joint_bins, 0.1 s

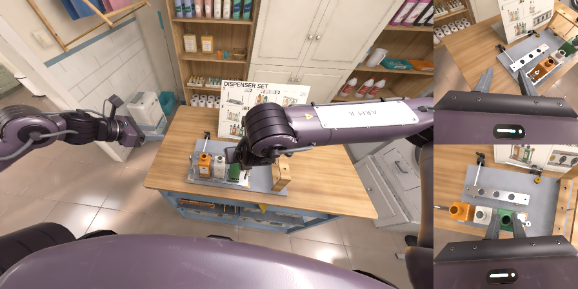R joints 101 26 -96 128 -82 -23 -3, 424 -24 1074, 49 12 -86, 25 -97 1, 22. L joints 123 106 -117 131 -50 7 -101, 454 276 1124, 59 -50 -64, -65 -76 0, 50. Torso joints 808. Base. Camera 129 12 1512, 61 8 -79, 13 -99 0

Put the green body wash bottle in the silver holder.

128 128 128 128 128 128 128 1 128 128 128 128 128 128 128 116 128 128 128 128
